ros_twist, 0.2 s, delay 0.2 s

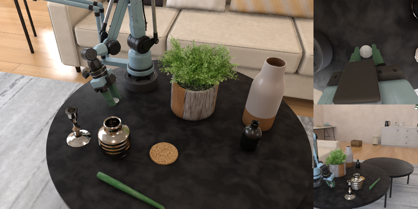R 203 -50 464, 4 40 -91, 100 -10 0, 36. Camera 1006 341 1159, -75 -20 -63, -25 97 0

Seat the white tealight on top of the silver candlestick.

twist: {linear: {x: 0.000, y: 0.000, z: 0.005}, angular: {x: 0.00, y: 0.00, z: 0.00}}
gripper: {position: 0.026}
